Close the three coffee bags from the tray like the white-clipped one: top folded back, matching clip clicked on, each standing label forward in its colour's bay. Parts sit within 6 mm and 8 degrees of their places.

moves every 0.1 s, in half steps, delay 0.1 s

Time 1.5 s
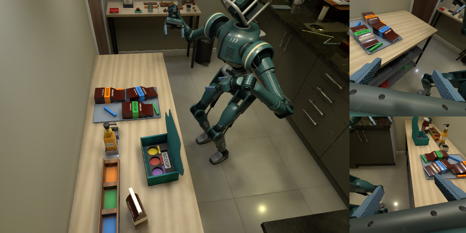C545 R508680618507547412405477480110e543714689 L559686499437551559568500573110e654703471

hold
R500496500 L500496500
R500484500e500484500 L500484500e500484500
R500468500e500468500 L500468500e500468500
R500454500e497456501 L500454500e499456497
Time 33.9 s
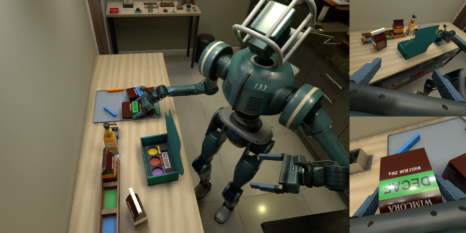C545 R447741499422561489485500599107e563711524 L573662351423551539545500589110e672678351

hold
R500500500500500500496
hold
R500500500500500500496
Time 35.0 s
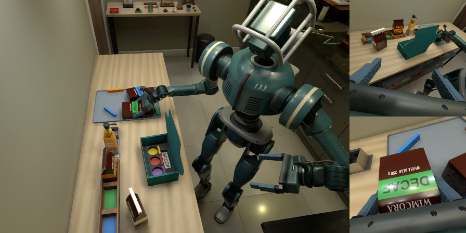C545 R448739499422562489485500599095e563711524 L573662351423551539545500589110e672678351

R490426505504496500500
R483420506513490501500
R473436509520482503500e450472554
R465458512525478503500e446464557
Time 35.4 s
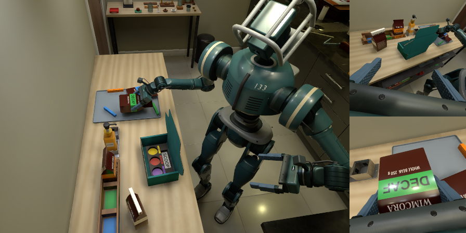C545 R444723500423562488478491597095e555707532 L573662351423551539545500589110e672678351

R463468514526476504500
R463470514526476504500
R463472514526478504500
R463472514526478504500
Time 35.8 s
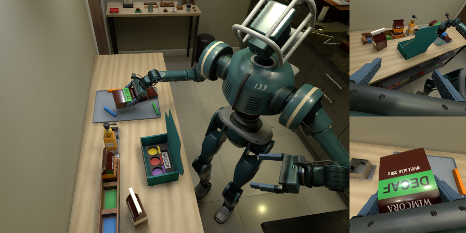C545 R436717503424563487461472588095e543699542 L573662351423551539545500589110e672678351

R465474514529476503500
R467476513529476503500
R470476512526476504500
R472478513525476503500
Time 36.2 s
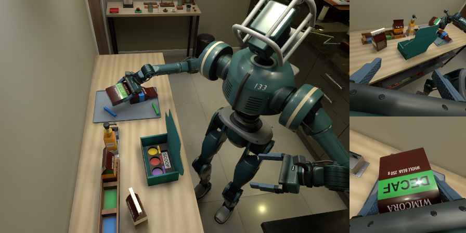C545 R428712505425565486447454571095e534689549 L573662351423551539545500589110e672678351

R473480513526476504500
R476482512526476504500
R479484511526476504500
R479488511526476504500
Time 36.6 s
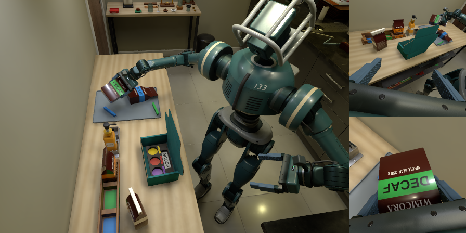C545 R423708508426566486437440549095e527680553 L573662351423551539545500589110e672678351

R481488510525476503500
R483490511525476503500
R485492511526474504500
R488492510526474506500
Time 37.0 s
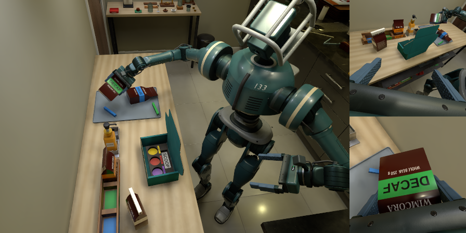C545 R418706510428567485431431523095e523672555 L573662351423551539545500589110e672678351

R490492509524474505500
R490496509525476503500e492496499
R490496509525476503500e493500497
R490496509525474503500e493498497
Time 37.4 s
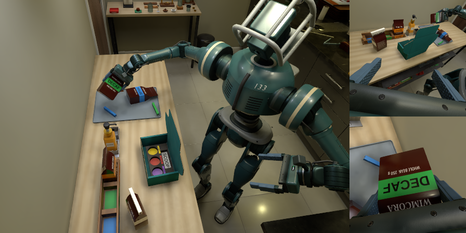C545 R416705511429568484431428496095e521670556 L573662351423551539545500589110e672678351

R490496509526474504500e493502495
R491496507525474503500e493498497
R492498510525474503500
R493498508524474505500e494492500
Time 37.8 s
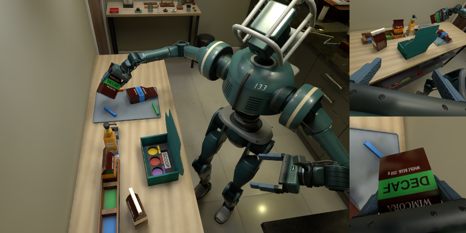C545 R414705513431570483437430468095e520668555 L573662351423551539545500589110e672678351

R495500507524474505500e497504497
R497500507525474503500e496500499
R499502508525474503500
R499502508525474503500e498500499
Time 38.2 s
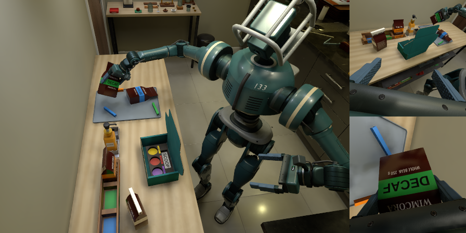C545 R413705515432571482447436444095e519667555 L573662351423551539545500589110e672678352

R500504506525474503500e499506497
R500506504524474505500
R502508505524472505500
R504508506524472505500
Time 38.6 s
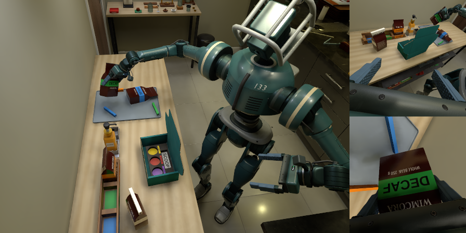C545 R413707516434573482463448423095e519667555 L573662351423551539545500589110e672678351

R507510505525474503500e505512498
R509512504525474503500e506518496
R509512504522472504500
R509512504524472505500
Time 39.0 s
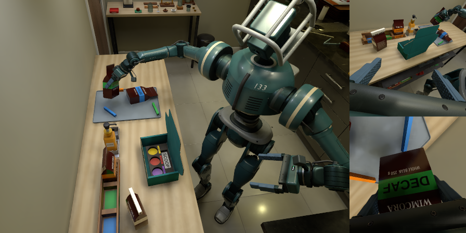C545 R414710517435574482482463409095e520669555 L573662351423551539545500589110e672678351

R511514504524474505500
R514516503522474504500
R516518504523472502500e509500504
R516518502523472502500e511514500
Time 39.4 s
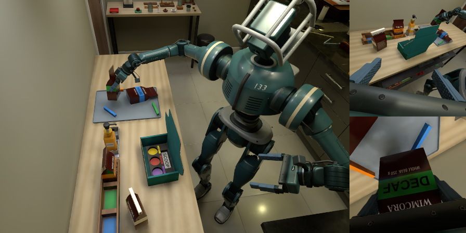C545 R417714518437575482503480402095e521667556 L573662351423551539545500589110e672678352

R517520500522474504500e513514501
R519520501522474504500
R517518500520476503500
R515514501515482501500
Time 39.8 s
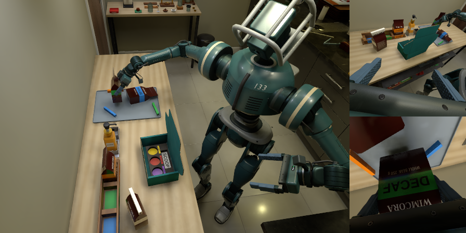C545 R421718518438576483523497403095e524668557 L573662351423551539545500589110e672678351

R506506500508490501500
R502502501
hold
hold
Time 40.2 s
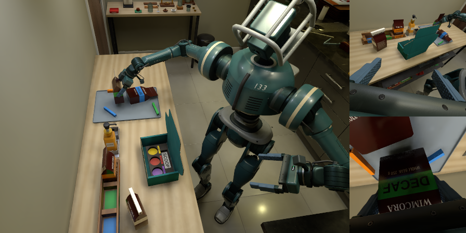C545 R422720518438577483527500404095e524668557 L573662351423551539545500589110e672678351

R500514500
R502530501
R503536499
R503534499501498498500
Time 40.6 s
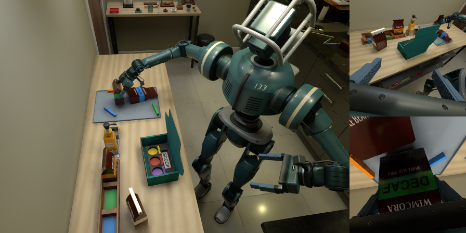C545 R422725518438577483527500404095e524669557 L573662351423551539545500589110e672678351

R500528500
R500522500500500500515
R500512500
R502508501
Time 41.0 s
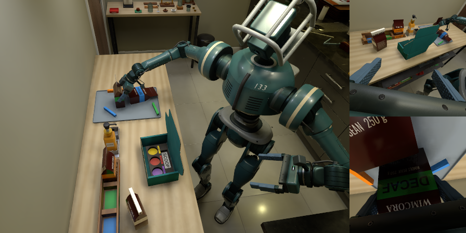C545 R422730518439577483527500404108e522670556 L573662351423551539545500589110e672678351

hold
R503498499
R514484503
R525468507
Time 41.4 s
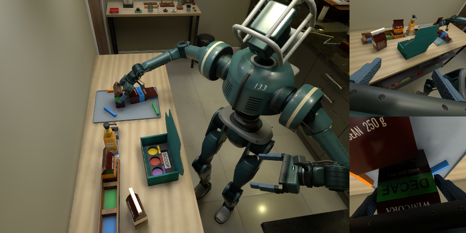C545 R423729518439577483527500404110e524670557 L573662351423551539545500589110e672678351

R534452511
R537438510e546502513
R529426507499500502500e543516506
R518420505499500504500e530516501
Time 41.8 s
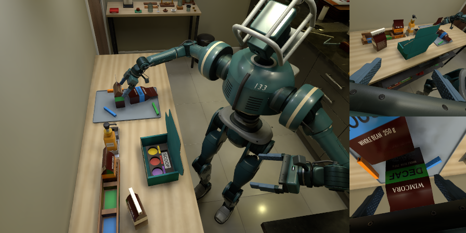C545 R430715521438577483528501404110e533671559 L573662351423551539545500589110e672678351

R508420501499500504500e513510499
R503426499499500504496e502516494
R500440500499502504500e498514495
R500456500499502502496e496502499
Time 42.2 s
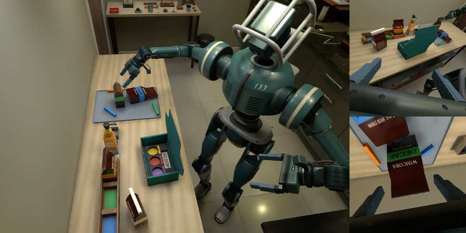C545 R432699521436575483527501404106e535673559 L573662351423551539545500589110e672678351

R500476500
R498492499499500502496
hold
R500500500500500500496
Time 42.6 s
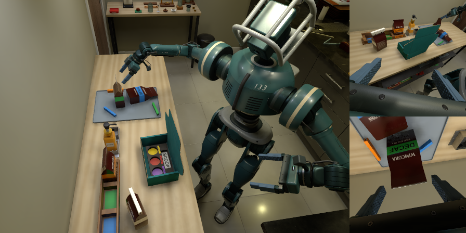C545 R432696521435574482527500404099e535673559 L573662351423551539545500589110e672678351

hold
R500500500500500500496
hold
R500502500500500500496
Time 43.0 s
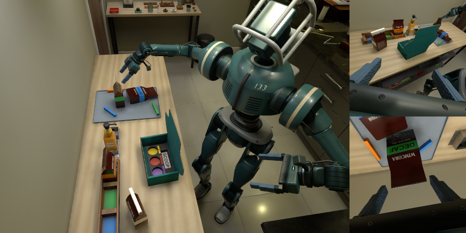C545 R432696521435574482527500404091e535673559 L573662351423551539545500589110e672678351

hold
R500500500500500500496
hold
R500500500500500500496
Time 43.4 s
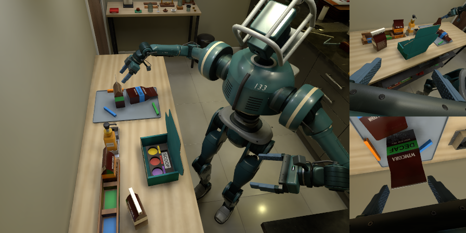C545 R432696521435574482527500404083e535673559 L573662351423551539545500589110e672678351

hold
R500500500500500500496
hold
R500500500500500500496
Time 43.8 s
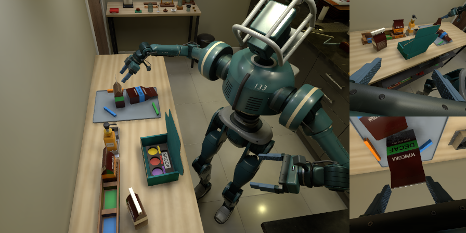C545 R432696521435574482527500404075e535673559 L573662351423551539545500589110e672678351

hold
R500500500500500500496
hold
hold
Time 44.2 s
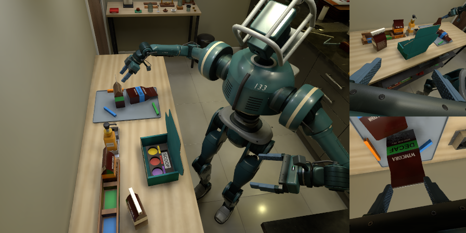C545 R432696521435574482527500404067e535673559 L573662351423551539545500589110e672678351

R487504499
R466510493500498500500
R455512489
R457510490500500500497
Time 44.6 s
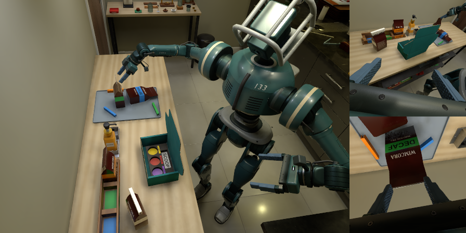C545 R426698520436574482528500404067e529672558 L573662351423551539545500589110e672678351

R462506492501500498500
R468508494503500493500
R472516494505500487500
R481526495505500481500
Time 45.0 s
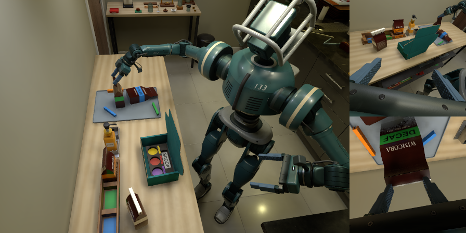C545 R418700518440578483528500404065e520667556 L573662351423551539545500589110e672678351

R492528499506500479500
R503528503505500481500
R506520502505500487500
R504510501
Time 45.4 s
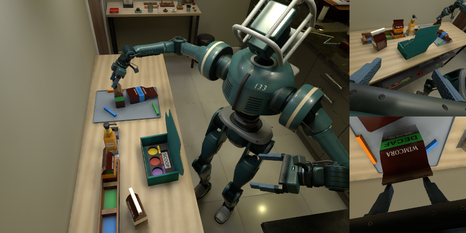C545 R418706518451586486528500404064e514663554 L573662351423551539545500589110e672678351

R502502501501500498500
hold
hold
R502484501
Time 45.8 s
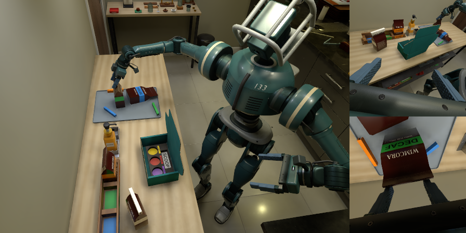C545 R418706518452587486528500404064e514663554 L573662351423551539545500589110e672678351

R504458501
R506458502e499492502
R504478501e502478507
Re498474506
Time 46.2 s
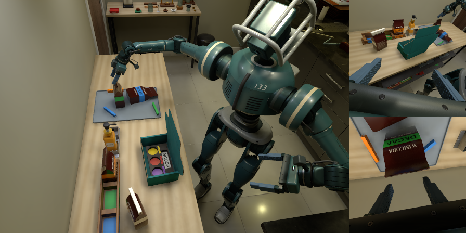C545 R419699518452587486528500404064e514660555 L573662351423551539545500589110e672678351

Re500472506
Re502472507
R500498500500502500540
R502480501496508499540
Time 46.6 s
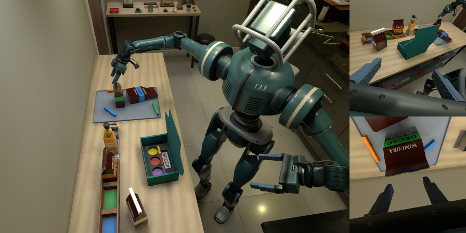C545 R419699518452587486528500404066e514655556 L573662351423551539545500589110e672678351

R503460503490516498540
R503468503484524498535e503522497
R499490502482530497500e501536492
R497504501480532497500e499534491
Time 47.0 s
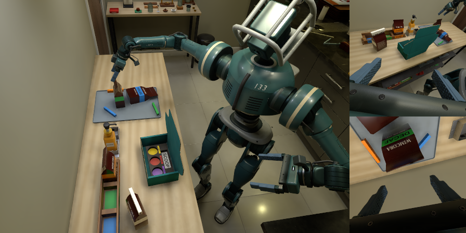C545 R419694519451586485508487401107e514660555 L573662351423551539545500589110e672678351

R497506501481532495500e499530491
R497504501480532497500
R499504502480532497500
R501506503480532497500
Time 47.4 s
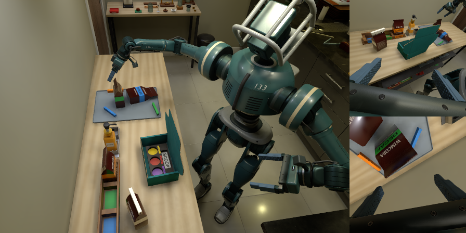C545 R419694519450585484486474405110e515664554 L573662351423551539545500589110e672678351

R502506501480532497500
R506508500481530495500
R509508499481530495500
R511508498480532497500
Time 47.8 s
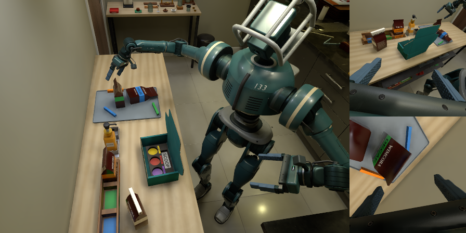C545 R420696519450585483463461416110e516667554 L573662351423551539545500589110e672678351

R513510499480532497500
R516514498481530495500
R519514496479530494500
R523514496478530496500
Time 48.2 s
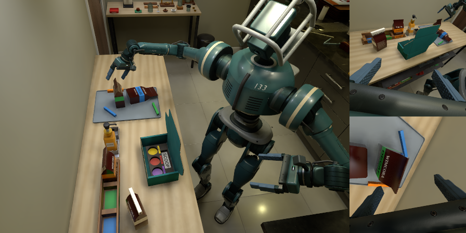C545 R424699519449584482443451434110e520672554 L573662351423551539545500589110e672678351

R526516495478530496500
R526516495479530494500
R527518495479530494500
R527518495479530494500
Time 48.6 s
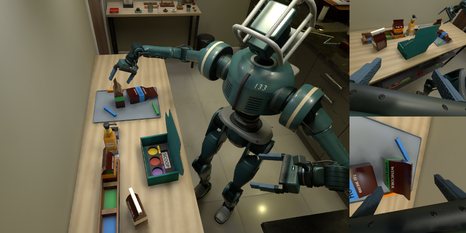C545 R429702518447583481428444458110e526678554 L573662351423551539545500589110e672678351

R528516494479530494500
R528516494479530494500
R528518494479530494500
R528518494479530494500
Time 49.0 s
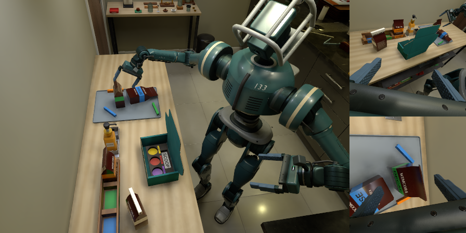C545 R436707517446582479418443490110e533684552 L573662351423551539545500589110e672678351

R530518494479530494500
R532518495479530494500
R533520493478530496500e539518493
R533520493478530496500e540514496
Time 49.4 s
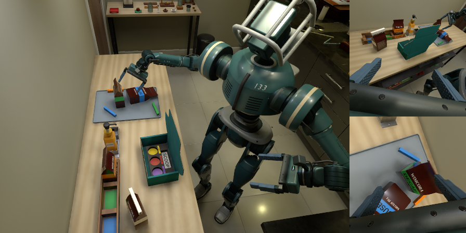C545 R443710516445580478417447515110e541689550 L573662351423551539545500589110e672678351

R534520494479530494500
R537520493479530494500
R538522491479530494500
R540522490477530493500
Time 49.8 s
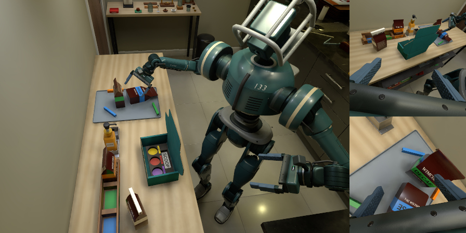C545 R452716514443579478422456545110e550695547 L573662351423551539545500589110e672678351

R540522490477528493500
R542524490479528494500
R543524489479530494500
R545524487477530493500
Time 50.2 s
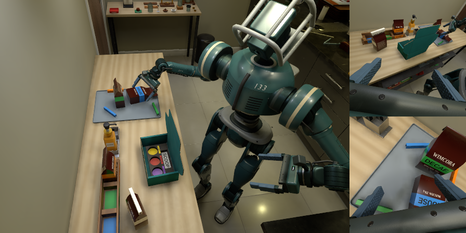C545 R460720513442578478432468566110e562701539 L573662351423551539545500589110e672678351

R547526488477528493500
R547526488477528493500
R549528489477528493500
R550526487477528493500
